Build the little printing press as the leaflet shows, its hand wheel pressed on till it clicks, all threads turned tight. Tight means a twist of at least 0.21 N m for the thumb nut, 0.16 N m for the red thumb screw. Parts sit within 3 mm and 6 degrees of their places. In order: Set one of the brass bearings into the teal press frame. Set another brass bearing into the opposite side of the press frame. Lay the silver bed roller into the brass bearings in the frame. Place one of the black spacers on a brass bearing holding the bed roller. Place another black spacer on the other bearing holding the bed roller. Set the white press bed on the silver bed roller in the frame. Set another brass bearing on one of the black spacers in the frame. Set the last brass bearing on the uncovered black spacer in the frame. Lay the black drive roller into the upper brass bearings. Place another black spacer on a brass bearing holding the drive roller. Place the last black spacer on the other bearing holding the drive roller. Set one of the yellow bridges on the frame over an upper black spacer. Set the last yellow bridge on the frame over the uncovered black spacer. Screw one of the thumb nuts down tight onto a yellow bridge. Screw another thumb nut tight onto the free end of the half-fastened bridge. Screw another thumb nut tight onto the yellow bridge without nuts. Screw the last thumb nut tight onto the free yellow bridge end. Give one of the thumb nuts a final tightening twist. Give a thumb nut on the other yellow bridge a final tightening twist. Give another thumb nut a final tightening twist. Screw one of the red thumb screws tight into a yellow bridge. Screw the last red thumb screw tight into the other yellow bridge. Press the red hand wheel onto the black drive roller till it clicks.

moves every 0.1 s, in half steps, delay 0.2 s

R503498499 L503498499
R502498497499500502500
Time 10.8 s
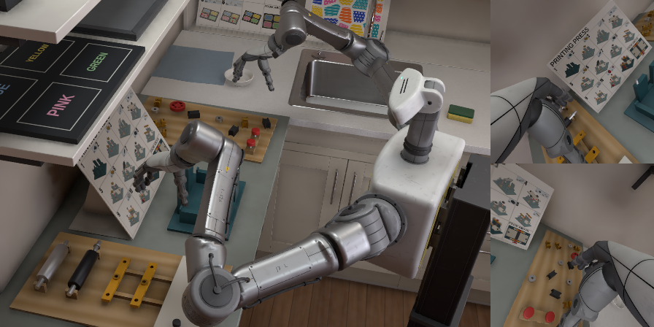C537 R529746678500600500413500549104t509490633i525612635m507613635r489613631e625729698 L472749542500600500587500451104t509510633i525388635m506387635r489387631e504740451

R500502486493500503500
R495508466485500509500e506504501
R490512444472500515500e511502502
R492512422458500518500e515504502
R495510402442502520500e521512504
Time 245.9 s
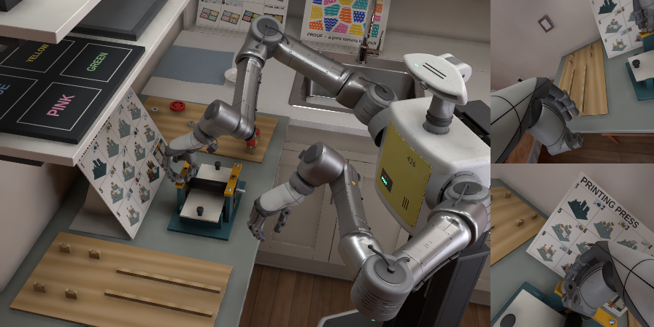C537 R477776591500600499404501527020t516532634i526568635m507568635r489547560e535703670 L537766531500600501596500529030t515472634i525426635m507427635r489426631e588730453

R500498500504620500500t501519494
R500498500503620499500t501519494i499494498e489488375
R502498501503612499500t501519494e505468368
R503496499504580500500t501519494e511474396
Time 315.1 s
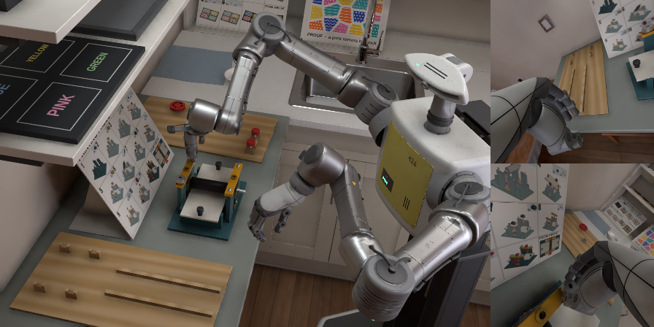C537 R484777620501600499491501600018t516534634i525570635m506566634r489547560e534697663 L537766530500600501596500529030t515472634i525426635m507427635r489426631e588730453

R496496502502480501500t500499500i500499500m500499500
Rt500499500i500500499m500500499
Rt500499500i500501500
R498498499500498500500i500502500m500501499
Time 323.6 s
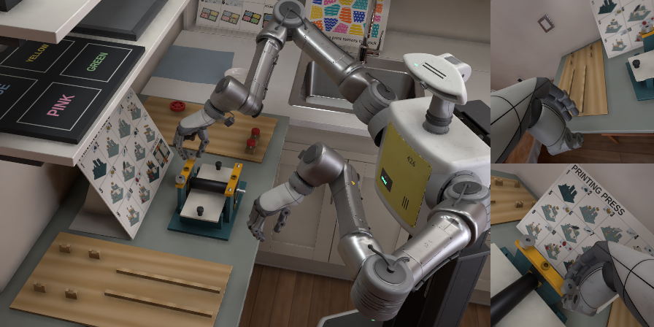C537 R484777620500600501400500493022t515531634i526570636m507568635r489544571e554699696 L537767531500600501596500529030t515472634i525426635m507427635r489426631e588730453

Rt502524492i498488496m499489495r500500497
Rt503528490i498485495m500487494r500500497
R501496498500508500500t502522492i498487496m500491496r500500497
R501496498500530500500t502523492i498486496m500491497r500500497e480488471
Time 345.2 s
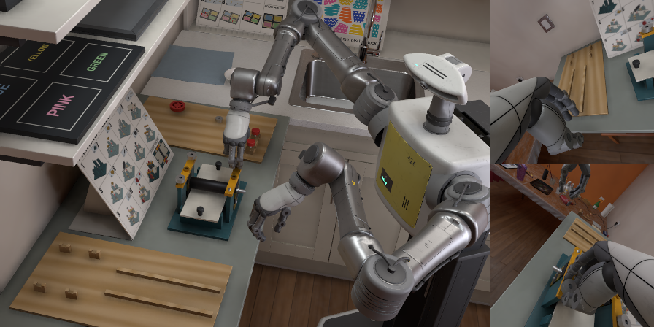C537 R518776613501600500473500404019t516533634i526569636m506568634r489546560e568704710 L537766531500600501596500529030t515472634i525426635m507427635r489426631e588730453

R503500499500444500500t500499500m500501500
R503498499500422500500i500501500e452514472
R504498498500406500500t500499500i500501500m500501500
R504498498500392500500t500497500i500503500m500503500
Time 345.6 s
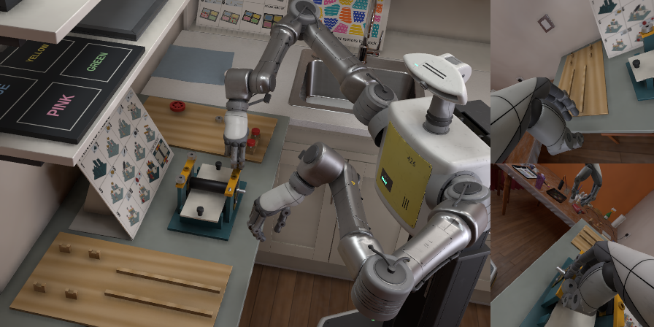C537 R518776613500600500499500400022t515532634i526571636m506569634r489545561e566704708 L537766531500600501596500529030t515472634i525426635m507427635r489426631e588730453

R502496497500382500500t499496500i500504500m500504500
R500496496501380498500m500504500e411520413
R500498496503380499500m501502500r500499504
R500498496503380499500r500499506e426514407
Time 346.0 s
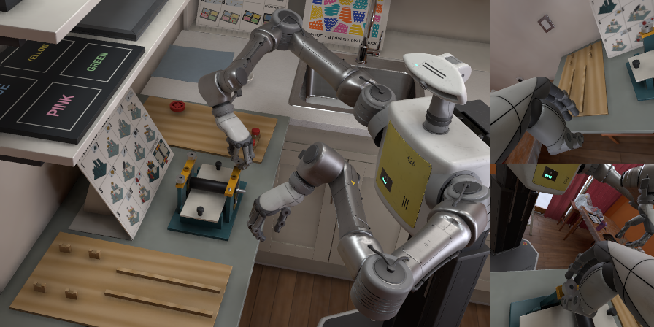C537 R519776613499600499571500430030t515528634i526575636m506573634r489545561e552709698 L537766531500600500596500529030t515472634i525426635m507427635r489426631e588730453

R501500498504380500500t501505500i499495500m501498501r500499509e438502407
R501498498503380502500t501506500i499493500m500497501
R502496497503396502500m500496501e463504432
R503498499503428502500t500499500i500497499m500495500
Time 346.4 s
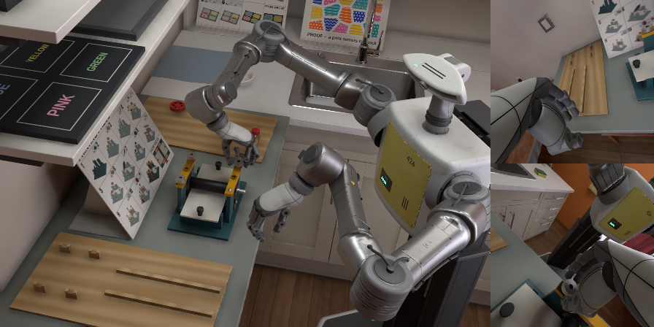C537 R518776612500600498600500500030t515528634i526574636m507574635r489544568e538711681 L537766531500600501596500529030t515472634i525426635m507427635r489426631e588730453

R502498501503466502500t500507498i500494498m500497499e492484471
R502498501503504502500t501515495i499490497m500495497r500500497
R502498501502544501500t502519494i499489497m499494497e507486507
R501498503502584501500t501518495i498489497r500500497
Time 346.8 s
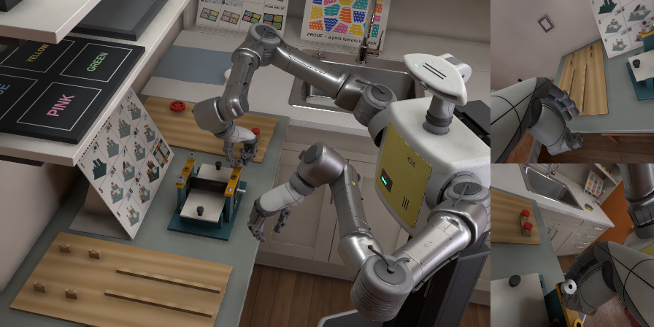C537 R519776612501600499585500552021t516532634i526569636m507569635r489544571e533710672 L537767531500600501596500529030t515472634i525426635m507427635r489426631e588730453

R501498503502610501500t501519494i498488496m500495498r500500497
R502498504500620500500t501518494r500500497
R504498505499622502500t501516495i498488497m500496499r500500497
R505498503499622502500t501515495i498490497m500497499r500501497e565490581
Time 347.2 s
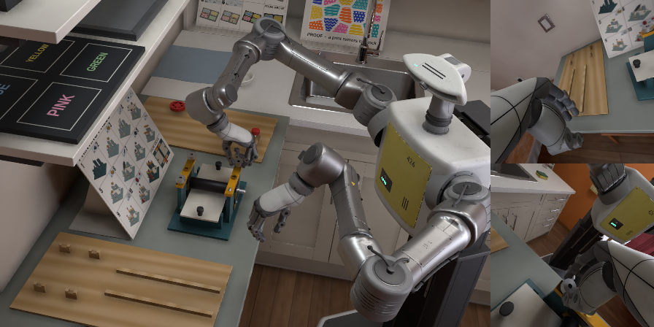C537 R518776612500600501600500502018t516534634i526569636m506567634r489544567e537708679 L537767530500600501596500529030t515472634i525426635m507427635r489426631e588730453

R505498503497620501500t501515495r500501497
R505498503497620501500t501514496i498491497m500498499r500501497
R505498503500616500500t501514497m500499500r500501498e576486564
R506498501499604502500t501514497
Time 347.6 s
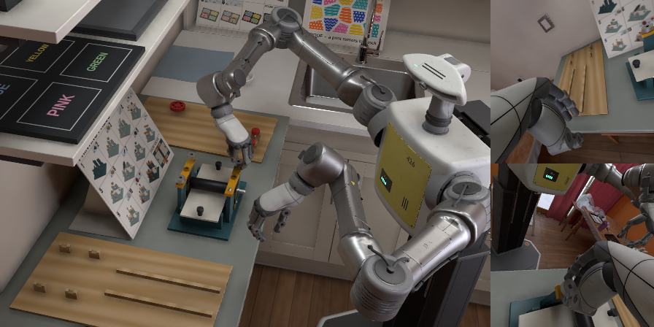C537 R518776612500600501555501417019t516533634i526568636m507567634r489545562e551706696 L537767531500600501596500529030t515472634i525426635m507427635r489426631e588730453

R504500500499594502500t501513496i498490497m500498499r500501499
R506498499496574502500t500512497i499491498m500498500
R507498497496552502500t500509497i499492498m500499500
R507498497497518501500t500505499i499497499
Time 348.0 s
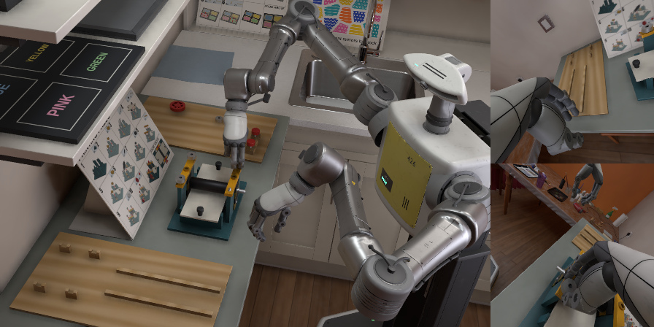C537 R518776613501600502485502401019t516534634i526569636m507567634r489546561e565704708 L537766531500600501596500529030t515472634i525426635m507427635r489426631e588730453

R507500497499488502500t500501500i500501500m500500499
R505498496499480502500t500500499i500501500m500501500
Rt500500499i500501500
Ri500501500m500502500
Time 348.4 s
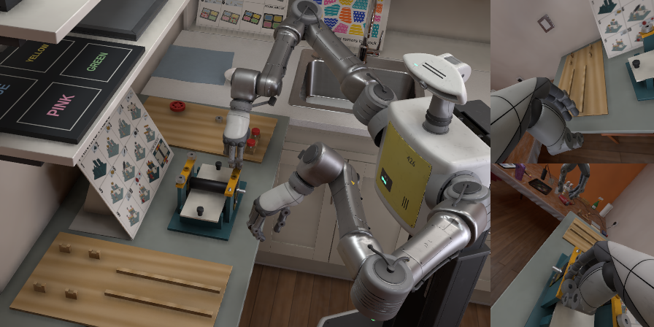C537 R518776613500600500477500403021t515532634i526570636m507568634r489546560e568704710 L537767531500600501596500529030t515472634i525426635m507427635r489426631e588730453

Rt500499500i500502500m500503500
Rt499496500i500504500m500505500r500499502
Rt499495501r500499505
Rm500502501r500497507
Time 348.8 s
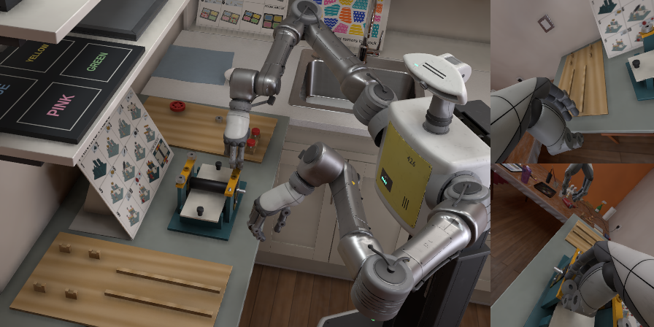C537 R519776613500600500480500402025t515530634i526572636m507571634r489546560e568704710 L537766531500600501596500529030t515472634i525426635m507427635r489426631e588730453

R504498498t500499500m500501501r500498507
Rr500499505
Rr500500503
Rr500500502
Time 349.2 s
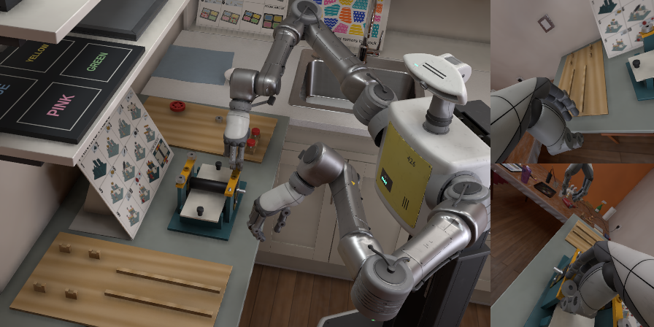C537 R519776612500600500480500402032t515526634i526575636m507574635r489543569e568704710 L537766531500600501596500529030t515472634i525426635m507427635r489426631e588730453

hold
R503498499500488500500
R502500501502456501500
R502500501502426501500e450516471
R501498498501406498500
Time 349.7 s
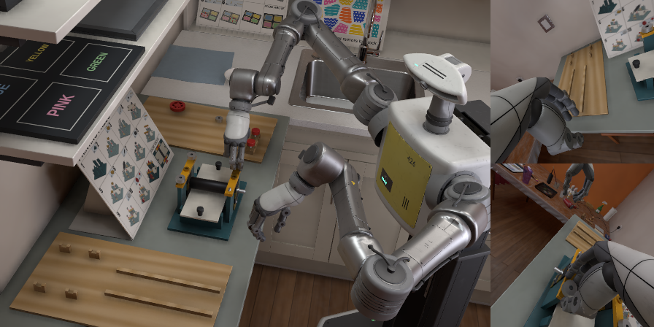C537 R519776613500600500483500401032t515527634i526575636m507574635r489543571e567704709 L537766531500600501596500529030t515472634i525426635m507427635r489426631e588730453

R502498497499392497500
R501496494499382497500
R503496495501378498500e412520414
R503498495503378499500
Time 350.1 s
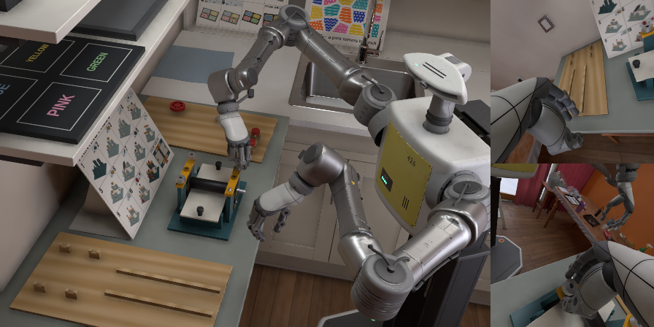C537 R518776613499600500546500411032t515527634i526575636m507574635r489543571e555708702 L537767531500600500596500529030t515472634i525426635m507427635r489426631e588730453

R503498495503380499500e428514408
R502498497503380499500t501503500i500495500m500497500e440506411
R504498498503380499500t501505500i500494500m500495500e452502418
R504498498504398500500i500494499m500495500e466498434
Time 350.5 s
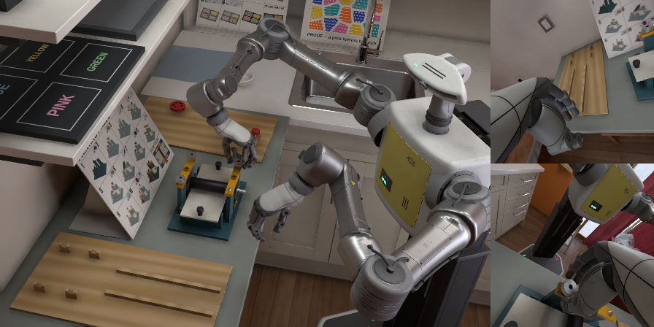C537 R518776612500600499598500480032t515527634i526575636m507574635r489543571e540712685 L537767531500600501596500529030t515472634i525426635m507427635r489426631e588730453

R504498498503430502500t501504500m500496500e482484453
R504498500502470501500t500503499i499496499m500499499
R502498501502508501500t501511497i498492498m500496498r500501497
R501498503502548501500t502519494i498488497m500493497r500500497e507494511
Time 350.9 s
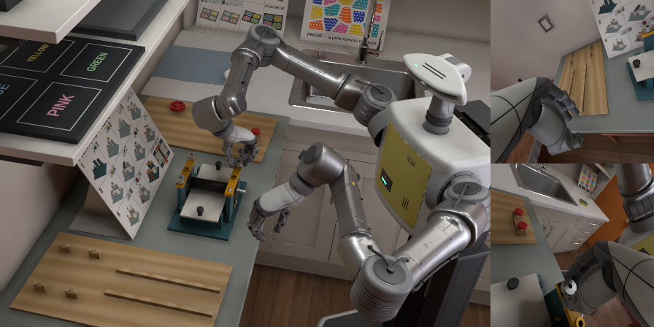C537 R519776612500600499589500546023t515531634i526570636m507569635r489543571e534710673 L537767531500600501596500529030t515472634i525426635m507427635r489426631e588730453

R502498501502586501500t502520493i498488496m500492497r500500497
R503498502500612500500t502520493i498487496m500492497r500500497
R502498504498620499500t501519494r500500497
R504498505498620499500t501519494m499494498r500500497
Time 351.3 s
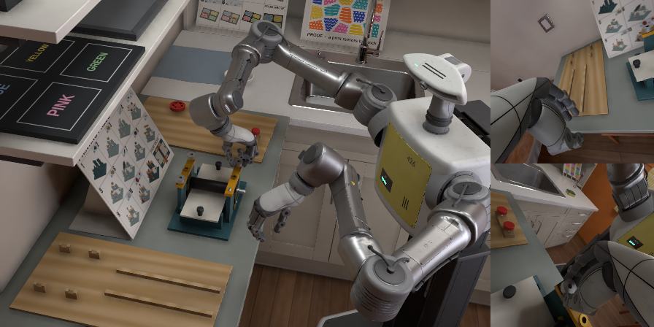C537 R519776612500600500598500521018t516533633i526569635m507566634r489543568e536708676 L537767530500600501596500529030t515472634i525426635m507427635r489426631e588730453

R505498503500622500500t501518494i498489497r500501497e565490581
R505498503500622500500t501517495m500495498r500501497
R506498501499620502500t501515496i499490498m500496499r500501497
R506498501497614501500t501514496i499491498m500497499r500501498e579486566
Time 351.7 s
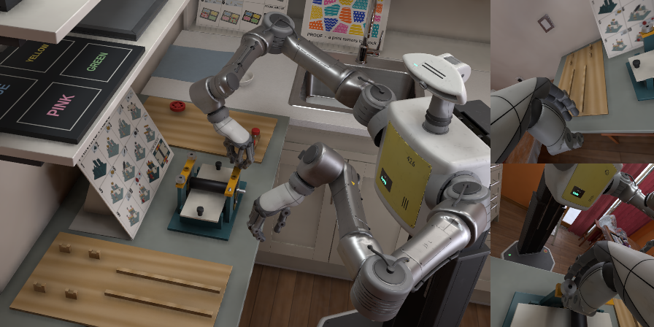C537 R518776612500600501578501437018t516533634i526568635m506566634r489544564e547707692 L537767531500600501596500529030t515472634i525426635m507427635r489426631e588730453

R506500501497602501500t500513496r500501498
R506500501499592502500t500510498i499493498m500499500r500501499
R507500500499572502500t500508498i499494498r500501499
R508500498496548502500t500507498i499495498
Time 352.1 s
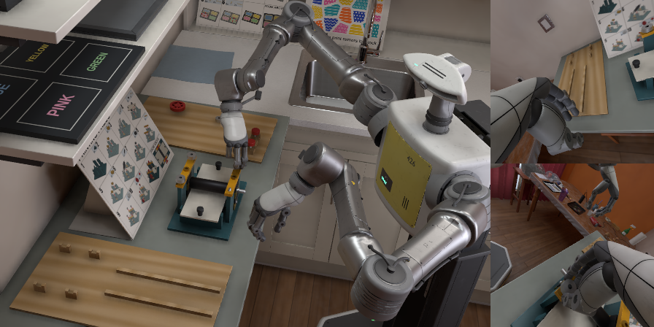C537 R518776613501600501506501400019t516533634i526568636m506566634r489545561e563704706 L537766531500600501596500529030t515472634i525426635m507427635r489426631e588730453

R508500498497514501500t500503499i499498499m500499499
R508500498499484502500t500501500i500500501m500500499r500499500
R506500499502452501500t500499500i500500501
R504500500502426501500i500501500m500501500e455514474
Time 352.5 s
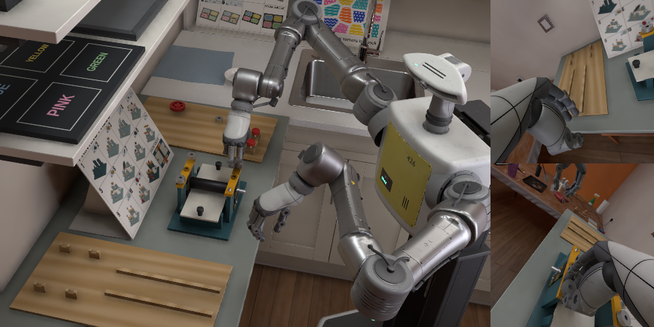C537 R518776613501600500471500404020t516532634i526569636m506567635r489546560e568705710 L537766531500600501596500529030t515472634i525426635m507427635r489426631e588730453

R504498498500410500500t500499500m500501500
R503498499499396497500t500498500i500502499m500502500
R502496497499384497500t499496500i500506499m500505500r500499503
R502496497501380498500i500505499m501505500r500499506
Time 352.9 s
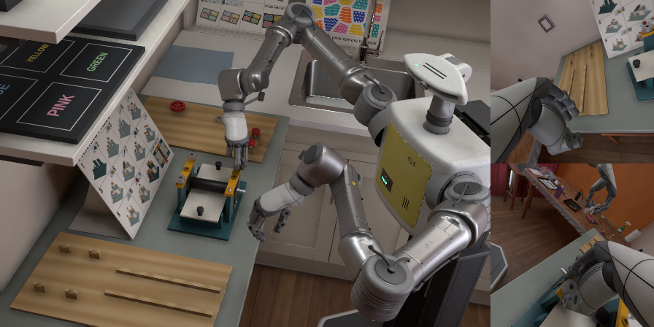C537 R519776613499600501510501401023t515531634i526571636m506569634r489545560e561707706 L537767530500600501596500529030t515472634i525426635m507427635r489426631e588730453

R502498497503380499500i500502500m501504501r500499507e416520412
R502498497503380499500r500499506
R500498496502380501500t500502500i499499500m500499500r500499506e437504408
R502500497503380502500t501505500i499495500m500495500
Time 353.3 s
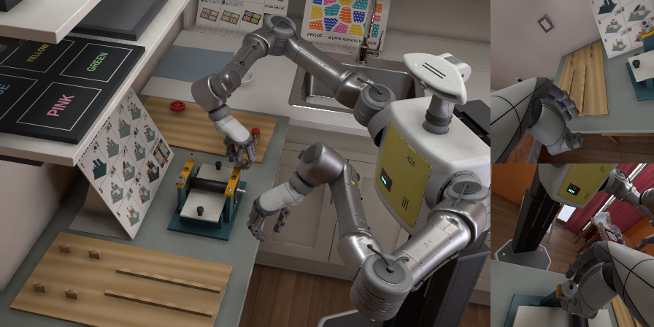C537 R519776613500600499587500451032t515527634i526576635m507575635r489544566e544712691 L537767531500600500596500529030t515472634i525426635m507427635r489426631e588730453

R502498497503388502500i500494500r500500502e460500425
R503498499503418502500t501504500i500495500m500496500e476488445
R503496499503454502500t500501500i500499500m499500500e489480465
R502498501503494502500t501510497i499496498m499497498r500501498
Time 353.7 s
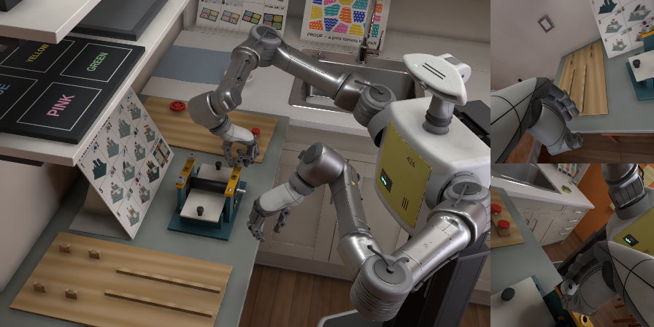C537 R519776612501600498594500535025t515530634i525571636m507571635r489543572e534712676 L537767531500600501596500529030t515472634i525426635m507427635r489426631e588730453

R502498501503530502500t502518494i499492497m500493497r500500497
R502498501502572501500t502521493i499490497m500492497r500500497e515494526
R502498504502606501500t502520494i499489497m500492498r500500497
R504498505500620500500t501520494i498489497r500500497
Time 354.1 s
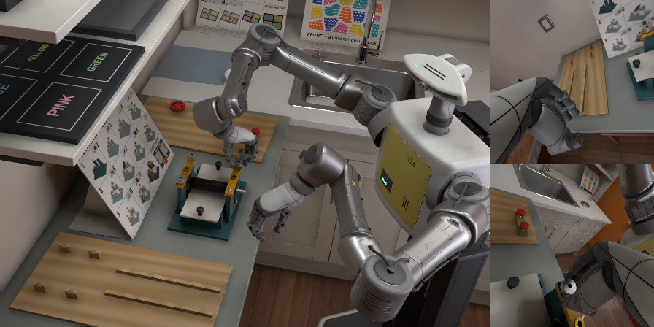C537 R519776612501600499588500548021t516532634i525570635m506569634r489544570e534710673 L537766530500600501596500529030t515472634i525426635m507427635r489426631e588730453

R504498505499622502500t501520494r500500497
R504498505499622502500t502521493m500495498r500500497
R505498503500622500500t502520494i499491498r500501497e571488582
R505498503498622499500t501519494i499492498r500501497
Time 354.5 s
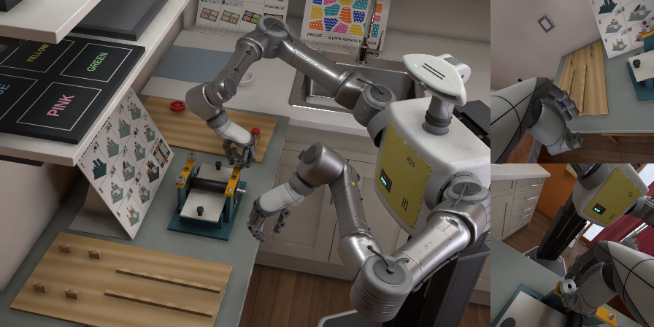C537 R518776612500600500594501465019t516532634i526568635m507566634r489544566e542709686 L537767531500600501596500529030t515472634i525426635m507427635r489426631e588730453

R508498503497618501500t501519494m500496498r500501497
R508500503499608502500t501517495r500501498
R509500501499596502500t501516495i499493497
R508498498497580501500t501515496i499493498r500502499e545494530
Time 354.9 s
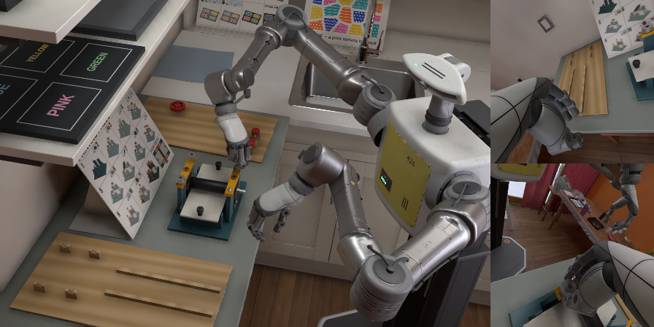C537 R518776612500600501532501405019t516533634i526568635m507567634r489545562e558706703 L537767531500600501596500529030t515472634i525426635m507427635r489426631e588730453

R509498496497558501500t501516495i499492498
R509498496497530501500t500509498i499496499m500497499r500500499
R509498496499496502500t500501500i500499500m500499500r500499501
R509498496499480502500t500499500i500501500m500501500
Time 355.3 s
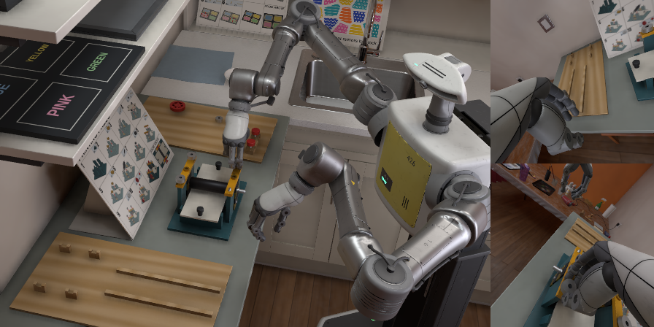C537 R518776613501600501474501403019t516533634i526569635m507567634r489547560e568705710 L537766531500600501596500529030t515472634i525426635m507427635r489426631e588730453

R508498495499486502500
Ri500501500m500501500
Rt500500499i500502500m500501500
Rt500498500i500503500m500504500
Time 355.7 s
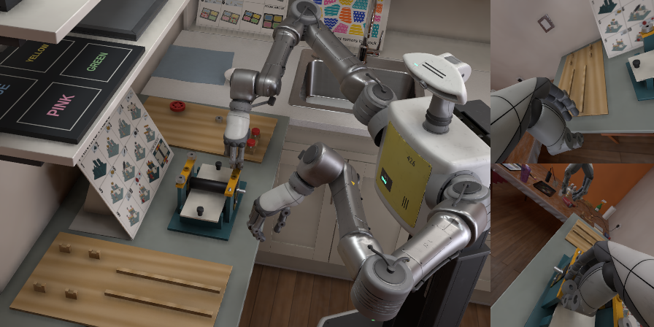C537 R519776613500600500479500402023t515530634i526570635m507568634r489546561e568705710 L537767531500600501596500529030t515472634i525426635m507427635r489426631e589730453

Rt500498500
R503498499500484500500m500502500
R502498501500448500500t500499500i500501500r500499503
R500498500500422500500t500499500i500501500m500501501r500499505
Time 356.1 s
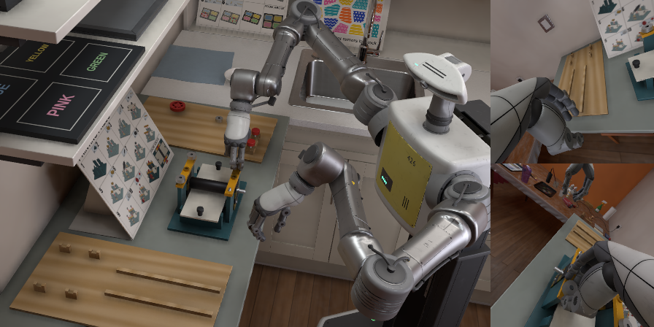C537 R519776612500600500480500402028t515528634i526573635m507572634r489546561e568705710 L537766531500600501596500529030t515472634i525426635m507427635r489426631e588730453

R499498497501402498500i500501500m500502501r500498507
R500496496501388498500i500501500
R501496494501380498500r500499504
R502496497501380498500
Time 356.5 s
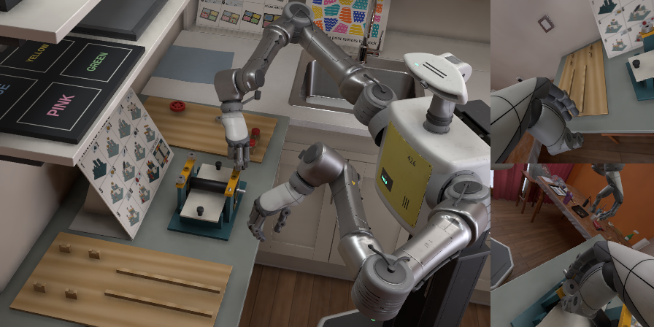C537 R519776613499600500530500405030t515527634i526574635m507573635r489544566e559706704 L537766531500600501596500529030t515472634i525426635m507427635r489426631e588730453

R502498497501380498500r500500502e422522411
R502498497503380499500
R502498497502380501500t501503500i500496500m500496500e442510412
R502498497502380501500t501504500
